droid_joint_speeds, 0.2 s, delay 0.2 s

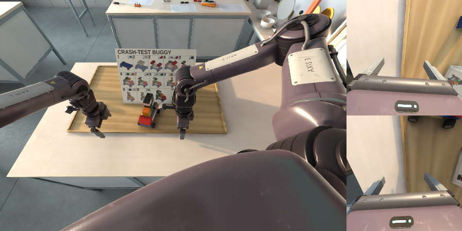R joints 98 47 -123 115 -62 -6 90, 400 -206 87, 0 1 -100, 90 -43 0, 110. L joints 91 19 -118 69 -63 10 27, 569 132 77, 1 -1 -100, 90 -43 2, 110. Torso joints 884. Base. Head -25 57. Camera 121 -31 682, 50 -23 -84, -42 -91 0

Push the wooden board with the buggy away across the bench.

done
